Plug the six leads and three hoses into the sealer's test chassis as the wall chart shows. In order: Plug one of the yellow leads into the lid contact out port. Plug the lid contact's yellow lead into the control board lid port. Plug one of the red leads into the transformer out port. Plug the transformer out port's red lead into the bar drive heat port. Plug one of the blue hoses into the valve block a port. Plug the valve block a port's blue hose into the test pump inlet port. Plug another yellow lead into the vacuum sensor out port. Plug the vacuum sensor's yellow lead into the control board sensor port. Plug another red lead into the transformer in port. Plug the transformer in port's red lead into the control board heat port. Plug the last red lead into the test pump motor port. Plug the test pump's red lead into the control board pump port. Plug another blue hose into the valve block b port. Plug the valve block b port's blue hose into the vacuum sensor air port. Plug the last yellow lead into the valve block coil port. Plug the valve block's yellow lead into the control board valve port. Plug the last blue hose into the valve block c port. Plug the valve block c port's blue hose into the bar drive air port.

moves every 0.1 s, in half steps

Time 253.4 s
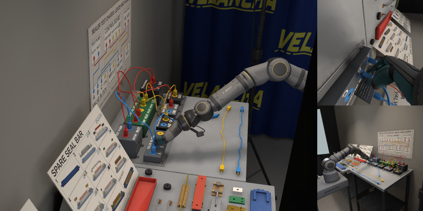C526 R503731632434561544448506415001t510530603i513551605m505538553e612662652

R500516506
hold
hold
hold
hold
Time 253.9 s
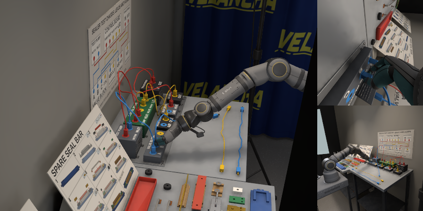C526 R503732632434561544448506415001t511530603i513551605m505538553e612662652

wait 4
R499504504
R497500503t504523489i505474487
R496498501t501508497i501490497
R496498501t500499500i500501500
Rt500499500i500502500
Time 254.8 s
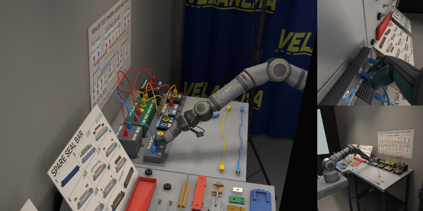C526 R503732632435561544448506415004t511528604i513551606m505538553e612662651

Rt500499500i500502500
Rt500499500i500502500
Rt500496500i500504500m500500501
Rt501495500m500500502
Ri500502500m500499506
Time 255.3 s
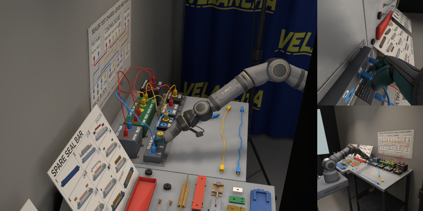C526 R503732633435561544448507415010t511524604i513556606m505538554e612662651

R502496499m500500505
R506494498t501499501m500500503
R511488494m500500502
R523478486m500500502
R536466480500502500500
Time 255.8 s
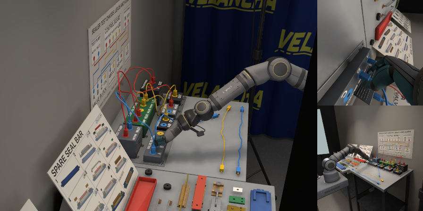C526 R504731632435561544448507415012t512522605i513557606m505537559e613660651

R548448478498506501500m500500502
R556436484497512499500m500500502
R558434504497522499500
R557440528497530499500m500500502
R558456555496540501500
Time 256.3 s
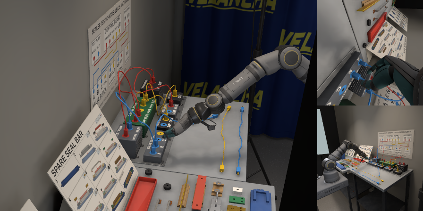C526 R513720630439562549441506419012t512522605i513557606m505537561e620647648

R558472576496546501500
R559490590496550501500
R559502597496550499500
R560508600496552499500
R560510602496552499500
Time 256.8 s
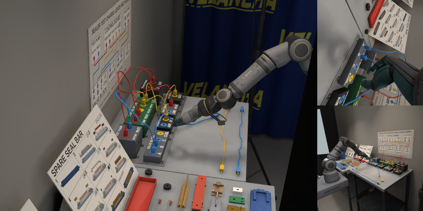C526 R525717646456563563420503441012t512522605i513557606m505537562e627639649

R561512604496554501500
R562512606496554501500
R562512606494554502500
R561512604494552502500
R561510604496552501500
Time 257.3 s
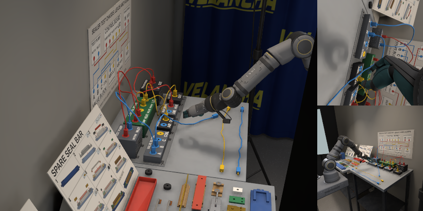C526 R537720666479565573404500471012t512522605i513557606m505537562e631636650

R561512604496552499500
R561510604496552499500
R559512605496552499500
R559510605496552501500
R559512605496552501500
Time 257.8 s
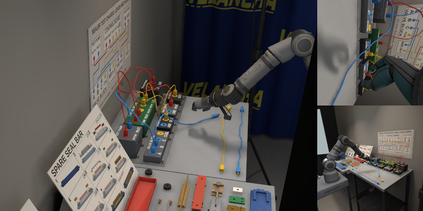C526 R549722685503567574400500505012t512522605i513557606m505537562e632635653

R559512603494552502500
R559514603494552502500
R557522599496550499500
R554532594496546499500
R547540581497540499500
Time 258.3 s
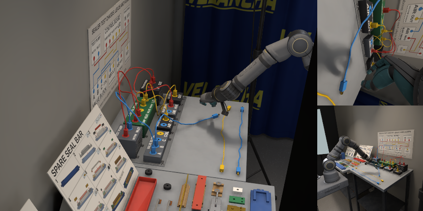C526 R561726704526570566407500537012t512522605i513557606m505537562e631637657

R539544567498532501500e483528531
R528538548498522501500
R519528532498514501500
R510518518
R505510509500504500500
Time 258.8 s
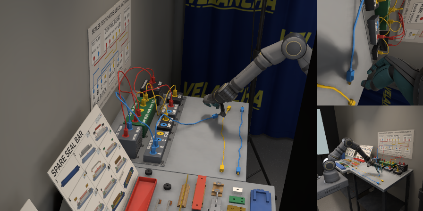C526 R567732713536571561414500551012t512522605i513557606m505537562e628642662

hold
hold
hold
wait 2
R500502500500504500500
R499506498500510500500
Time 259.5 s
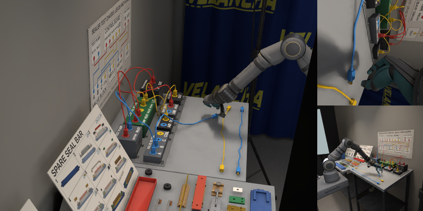C526 R567733713537571560415500552012t512522605i513557606m505537562e628642662

R498512494500522500500
R497518490500530500500
R496522487500538500500
R495524485500542500500
R498526486500540500500
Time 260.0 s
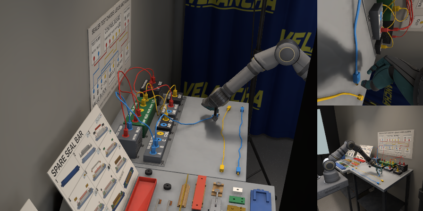C526 R567737711549571551427500569012t512522605i513557606m505537562e623648662

R500528487500536500500
R502528493500526500500
R503526497500516500500t500504500i500496500
R504520501500508500500t500506500i500494500
R505516503t500506500i500494500
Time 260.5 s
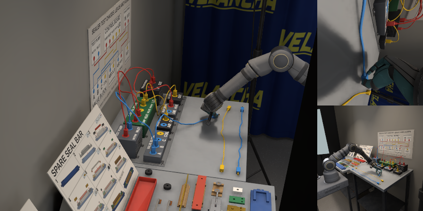C526 R567741710556571544438500579007t513526605i513553606m505537562e618655662

Rt500506500i500494500
Rt500501500i500496500
Rt501509497i502490497m500500499
Rt502518493i503483492m500500497
Rt503524490i504477489
Ri504479490m500500497
Ri504478490m500500497
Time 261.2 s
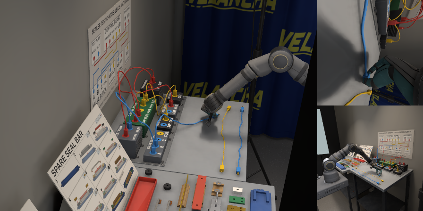C526 R568742710556571544438500579002t512528604i514550605m505537560e618655662

R500494500499500503500
R500486500497500505500m500500497
R500472500492500509500
R501460502488500514500
R499452503482500523500m500500498
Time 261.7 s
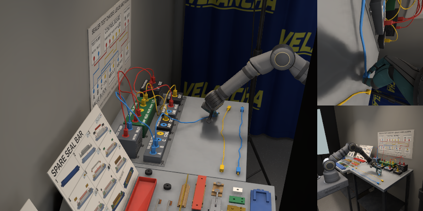C526 R567739710553574542438500579002t512529604i514550605m506537556e620652662

R497448505478500528500
R496450506473500534500
R496456508470500537500t504523491m500501498
R496462506469500540500
R496466508469502540500
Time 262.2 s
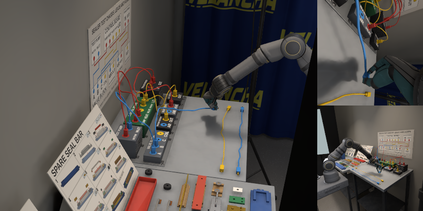C526 R566731710536589528438500579003t513529604i514550605m506538553e629641665

R494468506467502540500
R494468506467500540500
R494468508467500542500
R494468506469500541500
R488468502471504541500
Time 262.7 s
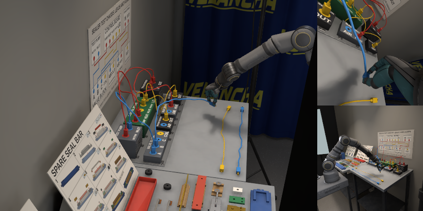C526 R564726711510599508439500579003t513529604i514550605m506538553e639635667

R477468495475508540500
R464468480481516538500e514490498
R452470467484524535500
R437470455490532533500
R427470444492538534500
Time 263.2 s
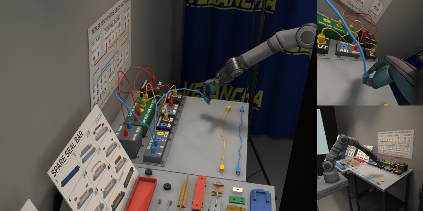C526 R557720707486599495448497585003t513529604i514550605m506538553e642633666

R422470441494540533500
R421470437496542533500
R421468437495542531500
R421470437495542531500
R421470439495542531500
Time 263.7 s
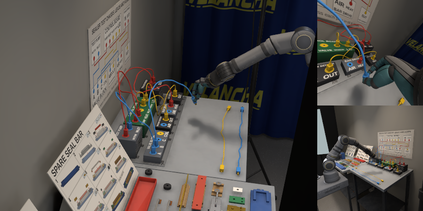C526 R541714695465594499474492596003t513529604i514550605m506538553e634635659

R421472439495542531500
R421474437495540531500
R421478437495540531500
R423488439497540530500
R426498442497540530500
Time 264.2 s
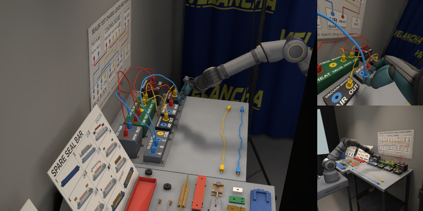C526 R526709684448585508502492600003t513529605i514550605m506538553e624642652

R432518446497540530500
R440536452497538528500
R452554463496534527500
R462566474497530524500
R474568485498524520500t505523490
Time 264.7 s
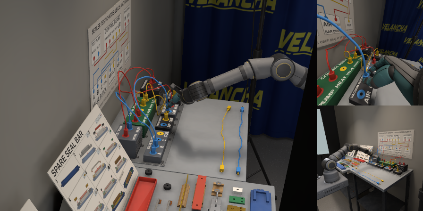C526 R514716676437575520527497596003t513529605i514550605m506538553e613658645

R481562494499518515500
R489546499499512511500
R494532500
R496518501499504504500
R499512503
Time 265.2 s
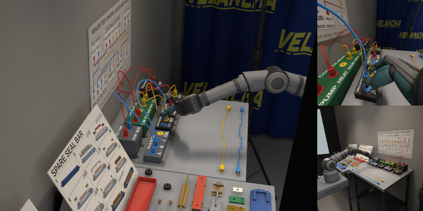C526 R512724675434571525535500594003t515529604i514550605m506538553e609668643

hold
R501502502
Rt502522491
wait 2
R502506499507500496500
R504512499511500490500
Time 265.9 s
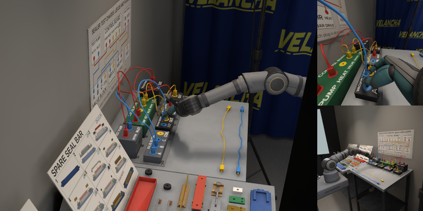C526 R512725675434571525536500593003t515529604i514550605m506538553e609669643

R504514499511500490500
R502512499
R502512499
R500510500t501522491
R501510502
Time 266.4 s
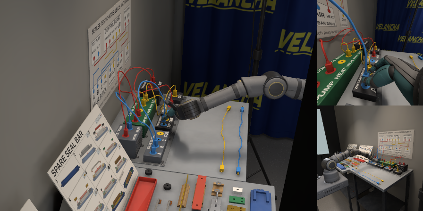C526 R512728675437572529536493593003t515529604i514550605m506538553e608673641

R501508502
R501506502
hold
hold
hold
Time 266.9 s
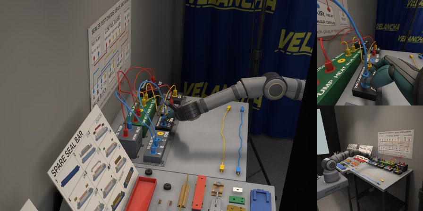C526 R512729675437572529536493593003t514529604i514550605m506538553e608674641

R500508500t502526488i505474487
R500516500t503532483i506468481
R499522498t503533482i507467480
R497526497
R497524499
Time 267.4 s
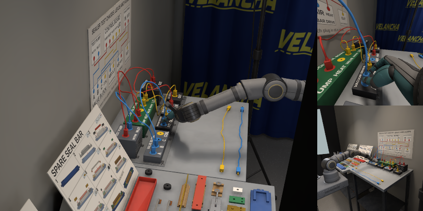C526 R512730675437572530536493593002t515530604i513550605m506538553e608675641

R498524501
R497522499
R495522497t501532483
R497516497
hold
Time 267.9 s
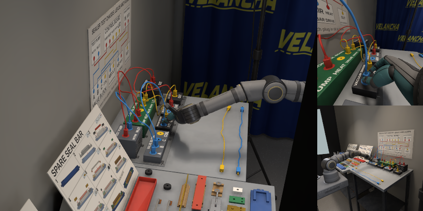C526 R512732675437572530536493593002t515530604i513550605m506538553e608677641

hold
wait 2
R500506500
R501500502t499525488i505473486
R501498502t500509497i502490497
R501496504t500499500i500501500
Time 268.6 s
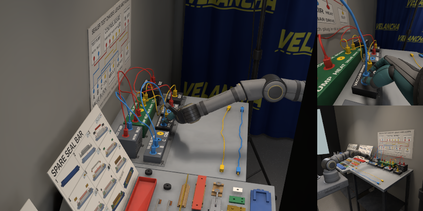C526 R512732675437572529536493593003t515529604i514551606m506538553e608676641

Rt500499500
Rt500498500i499501500
Rt500498500i499502500
R501498502t500495500i500505500m500500501
Rt499494500m500501503
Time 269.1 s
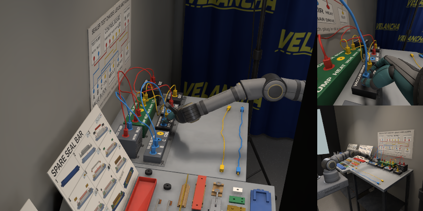C526 R512731675437572529536493593009t515525604i513555606m506538553e608675641

Rt498496500i500502500m500500504
R502498499m500498507
R506494498m500497505e499490504
R511486496t499500500m500499504e504474507
R522472491
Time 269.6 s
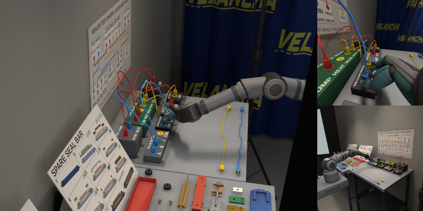C526 R513730675437572529536493593012t513522604i513557606m506536560e608674642

R535456484m500500502
R546444479500494500500m500500502
R553436476500488500500
R553436476499478498500
R550442478497468499500
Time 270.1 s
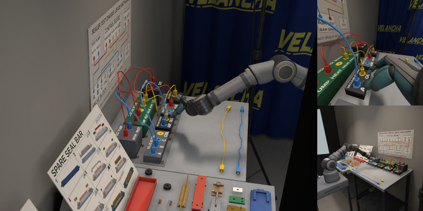C526 R521720670435572525529493595012t513522604i513557606m506536562e614656641

R545456477497458499500
R543470478497454499500
R536484476497456499500
R530498476497462497500e546452466
R524502476497466497500e539470424
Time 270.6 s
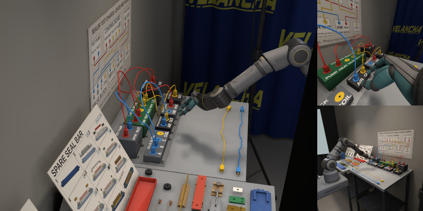C526 R528716665431573505502494600012t513522604i513557606m506536563e625641642

R516502472497464499500e537488387
R510496465496460501500e535506367
R501492458496454501500e530528360
R493490452496450501500
R487488447496448501500e517564377
